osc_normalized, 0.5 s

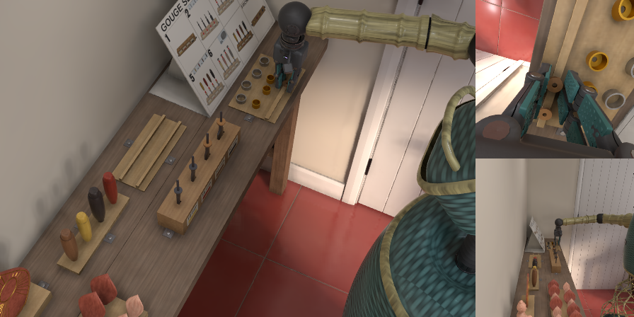R 787 -397 30, 1 0 -100, 93 38 0, 22. Base. Camera -61 630 1497, 41 -41 -81, -68 -74 3

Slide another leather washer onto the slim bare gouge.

[-0.008, 0.027, 0.096, 0.002, 0.002, 0.001, 0.85, 0.000, 0.000, 0.000]
